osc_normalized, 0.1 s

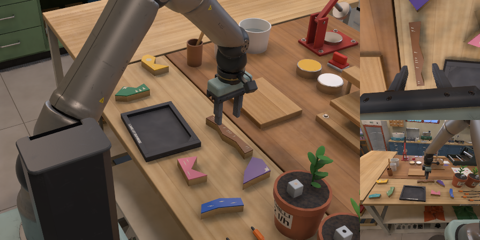R 199 -506 81, 0 0 -100, -8 100 0, 50. Base. Camera -683 117 889, 70 -38 -61, -48 -88 0

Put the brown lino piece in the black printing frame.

[0.001, -0.005, -0.077, 0.000, 0.000, 0.000, 0.09, 0.000, 0.000, 0.000]
